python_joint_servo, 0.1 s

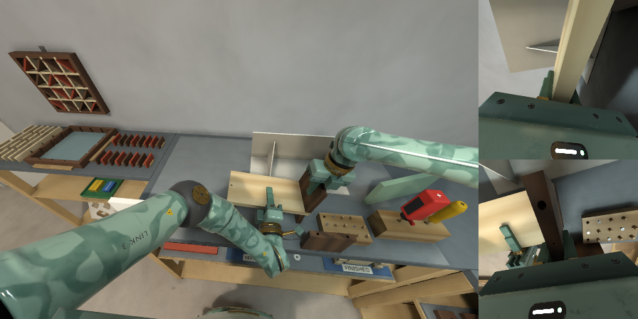R joints 87 48 -98 103 111 -83 78, 458 -208 161, 1 15 -99, 1 -99 -15, 18. L joints 68 -19 -140 70 43 -128 84, 477 -69 108, 100 2 0, 0 15 -99, 18. Torso joints 387. Base. Head 5 46. Camera 127 6 626, 70 6 -71, 8 -100 0
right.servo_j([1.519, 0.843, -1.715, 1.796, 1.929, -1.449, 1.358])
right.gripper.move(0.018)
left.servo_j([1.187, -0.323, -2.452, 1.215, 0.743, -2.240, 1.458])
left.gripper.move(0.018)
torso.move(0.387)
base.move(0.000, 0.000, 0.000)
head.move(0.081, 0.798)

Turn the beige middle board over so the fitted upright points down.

right.servo_j([1.495, 0.827, -1.723, 1.777, 1.907, -1.430, 1.352])
right.gripper.move(0.000)
left.servo_j([1.191, -0.322, -2.452, 1.220, 0.742, -2.240, 1.458])
left.gripper.move(0.000)
torso.move(0.386)
